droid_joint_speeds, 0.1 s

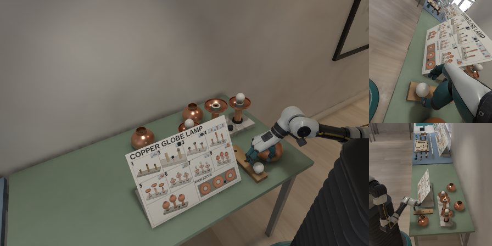R joints -19 16 125 24 -68 -14, 333 -240 99, 0 1 -100, 92 38 0, 58, tips 15 11 124, 23 83 126, 7 83 125, -10 40 66, -21 39 60. Torso joints 454. Base. Camera 467 458 857, 19 -75 -64, -98 -21 -5

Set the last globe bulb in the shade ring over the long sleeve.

[0.00, -0.03, -0.08, 0.00, 0.07, -0.05, 0.39, 0.000, 0.000, 0.000, 0.000, 0.000, 0.000, 0.000, 0.000, 0.000, 0.000, 0.000, 0.000, 0.000, 0.000, 0.000, 0.000, 0.000, 0.000, 0.00]
